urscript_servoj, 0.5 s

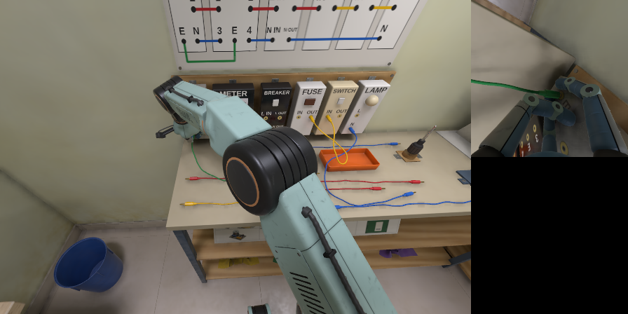R joints -33 41 50 -23 59 42, 639 336 69, 41 -1 -91, 91 -3 41, 29, tips 0 29 102, 17 10 146, -17 9 147. Torso joints 106. Base. Camera 75 205 535, 70 -4 -72, -6 -100 0
servoj([-0.5784, 0.7147, 0.8812, -0.3995, 1.0348, 0.7279])
rq_move(203)
set_thumb([0.000, 0.029, 0.102])
set_index([0.017, 0.010, 0.146])
set_middle([-0.017, 0.009, 0.147])
set_torso([0.106])
set_base([0.000, 0.000, 0.0000])

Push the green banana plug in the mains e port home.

servoj([-0.5979, 0.6270, 1.0283, -0.4164, 0.9824, 0.7508])
set_index([0.017, 0.009, 0.146])
